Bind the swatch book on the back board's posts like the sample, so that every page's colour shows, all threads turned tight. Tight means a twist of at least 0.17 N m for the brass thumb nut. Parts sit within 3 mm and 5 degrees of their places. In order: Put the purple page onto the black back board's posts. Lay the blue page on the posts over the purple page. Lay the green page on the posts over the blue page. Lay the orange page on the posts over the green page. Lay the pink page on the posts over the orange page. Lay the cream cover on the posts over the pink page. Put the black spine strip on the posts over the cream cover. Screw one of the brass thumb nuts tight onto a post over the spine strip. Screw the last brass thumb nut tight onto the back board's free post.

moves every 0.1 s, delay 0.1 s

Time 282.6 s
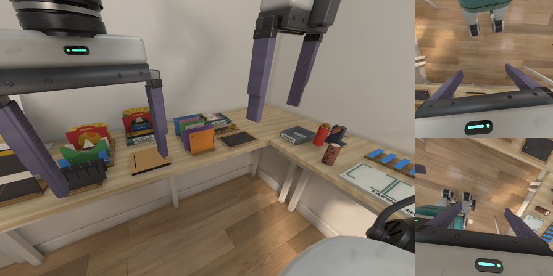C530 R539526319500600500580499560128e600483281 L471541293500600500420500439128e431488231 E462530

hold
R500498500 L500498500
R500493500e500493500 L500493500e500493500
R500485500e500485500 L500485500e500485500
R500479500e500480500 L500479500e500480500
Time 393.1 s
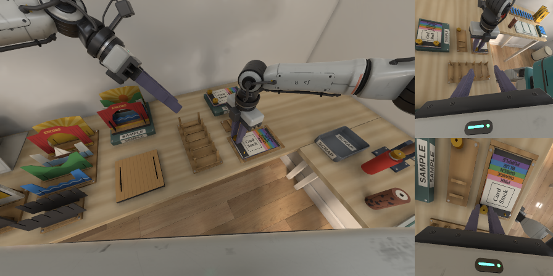C554 R535621336500600501538500407024e597534298 L484572328566574488532458415060e393518278 E498554

R500500500500550500500e500498500
R500500500500550500500
R500500500500551500500
R500500500500551500500
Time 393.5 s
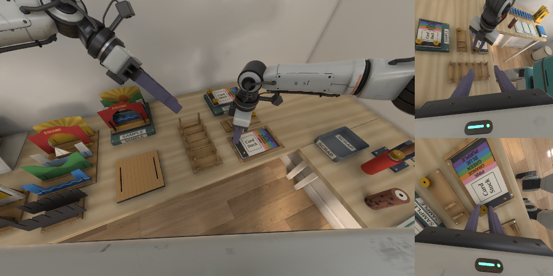C554 R535621336500600501463501407024e596535298 L484572328566574488532458415060e393518278 E498554

R500500500500550500500
R500500500500550501500e501496500
R500500500500551501500
R500500499499551500500
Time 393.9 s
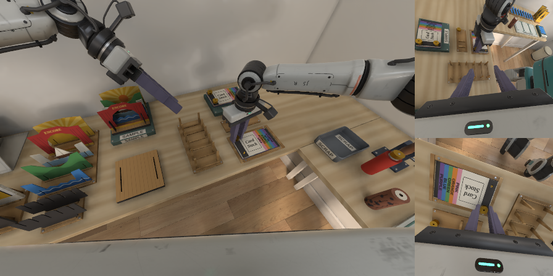C554 R535621336500600501409500459024e596534298 L484572328566574488532458415060e393518278 E498554

R500500500499551500500
R500500500500551500500
R500500500500551500500
R500500499500551500500
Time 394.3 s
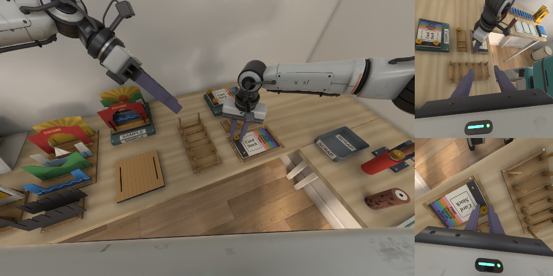C554 R535621336500600500406500535024e596534298 L484572328566574488532458415060e393518278 E498554

R500500499500551500500
R501500500500548500500
R501500500500530500500
hold
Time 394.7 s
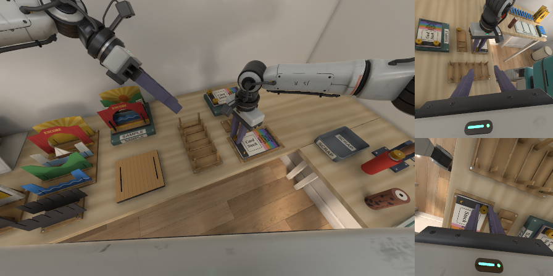C554 R535621336500600501455500589024e597535298 L484572328566574488532458415060e393518278 E498554

hold
hold
R501500500499514500500e500498500
R501500500499526500500
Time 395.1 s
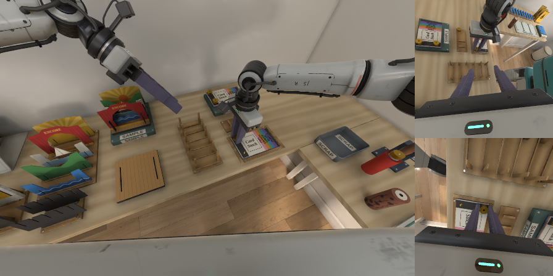C554 R535621336500600501463499593024e597535298 L484572328566574488532458415060e393518278 E498554

R500500499500519500500
hold
hold
hold
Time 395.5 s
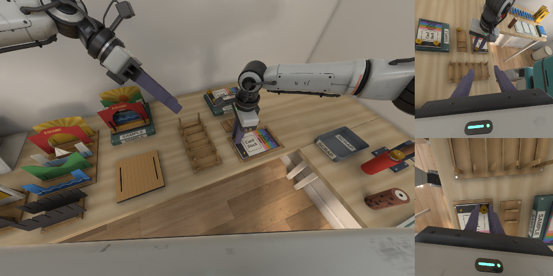C554 R535621335500600500487500599024e597535298 L484572328566574488532458415060e393518278 E498554

R500500500500514500500
R500500500500525500500
R500500500500518500500
hold
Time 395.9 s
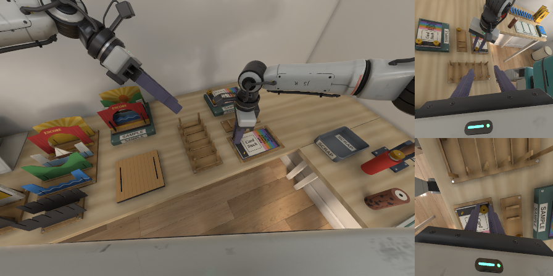C554 R535621336500600501505499600024e597535298 L484572328566574488532458415060e393518278 E498554

hold
R501500500500501500517
hold
hold
hold
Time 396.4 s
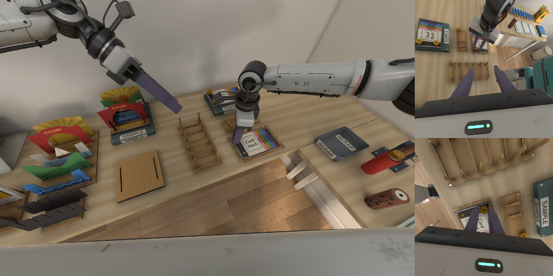C554 R535621336500600501511499599024e597535298 L484572328566574488532458415060e393518278 E498554

R500500500
hold
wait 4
R500496500500489500500
R500492500500476500500
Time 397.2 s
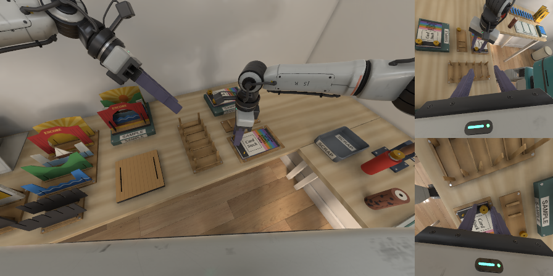C554 R535621336500600501511499599041e597535298 L484572328566574488532458415060e393518278 E498554

R503487504500462500500
R506484510500452500500e500491500
R512490520500448500500e500495500
R518499528500447500500e498501501
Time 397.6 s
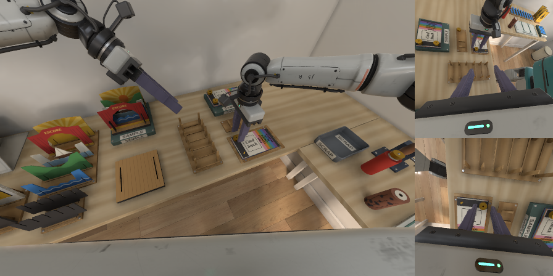C554 R536616338500600500459500591041e597532298 L484572328566574488532458415060e393518278 E498554

R520504531500447500500
R520503532501447500500
R520503531501448500500
R520503530501449500500
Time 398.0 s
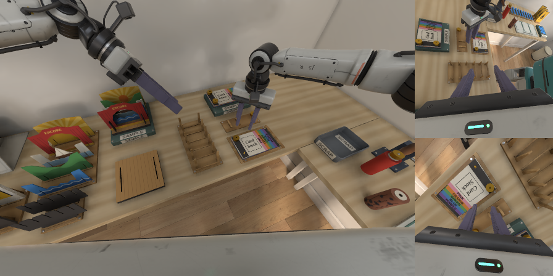C554 R545616351500600500406500534041e596534298 L484572328566574488532458415060e393518278 E498554

R519504530501449500500
R519503530501449500500
R517503527501448500500
R515502524501448500500
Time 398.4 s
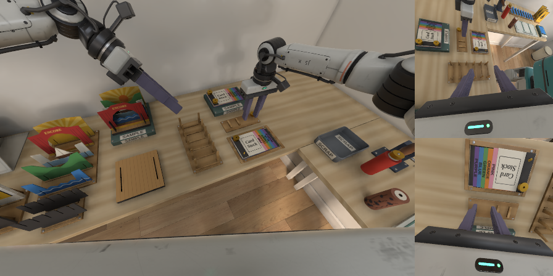C554 R553618364500600499409500459041e591537300 L484572328566574488532458415060e393518278 E498554

R511502518501456500500
R506501511501467500500
R503500505501480499500
hold
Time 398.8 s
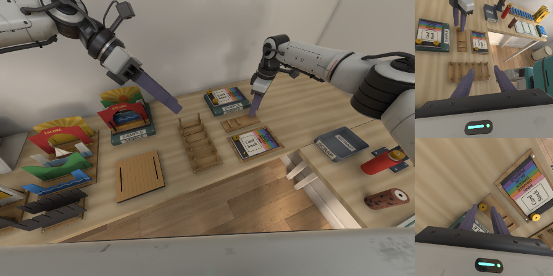C554 R558619371499600500453499412041e584540302 L484572328566574488532458415060e393518278 E498554

hold
hold
hold
R500505500
R501510500
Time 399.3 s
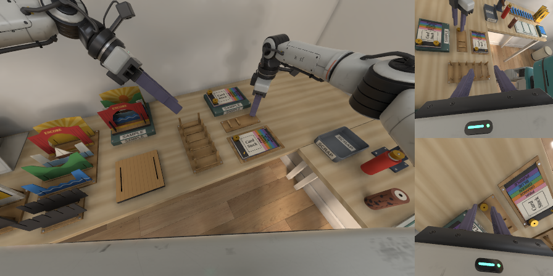C554 R559619372500600500459500409041e584539302 L484572328566574488532458415060e393518278 E498554

R501512500
R500511500
R500507499
hold
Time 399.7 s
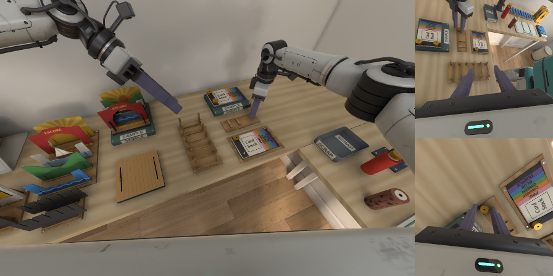C554 R559623372500600500459500409041e583542302 L484572328566574488532458415060e393518278 E498554

hold
R500499500500500500472
hold
hold
hold
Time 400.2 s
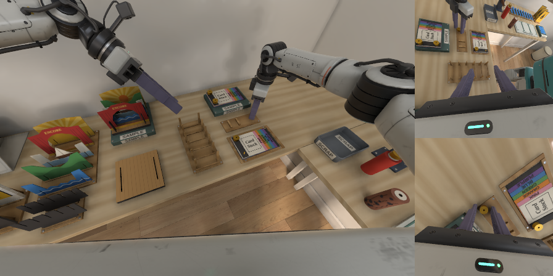C554 R559624371501600500459500409041e583542302 L484572328566574488532458415060e393518278 E498554

hold
hold
hold
hold
R500494501500489500500
